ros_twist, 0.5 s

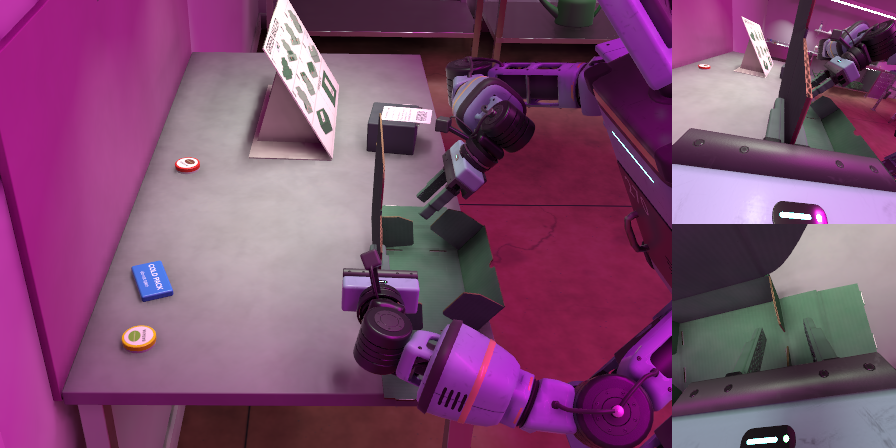R 458 -162 102, 63 -7 -77, -10 -99 0, 51. L 578 65 150, -9 -100 0, -100 9 -2, 3. Base. Camera 742 1122 888, -8 -84 -54, -100 8 2

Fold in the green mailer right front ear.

right_twist: {linear: {x: -0.018, y: 0.006, z: -0.043}, angular: {x: 0.01, y: 0.00, z: -0.01}}
right_gripper: {position: 0.054}
left_twist: {linear: {x: 0.000, y: 0.000, z: 0.000}, angular: {x: 0.00, y: 0.00, z: 0.00}}
left_gripper: {position: 0.000}
cmd_vel: {linear: {x: 0.000, y: 0.000}, angular: {z: 0.000}}
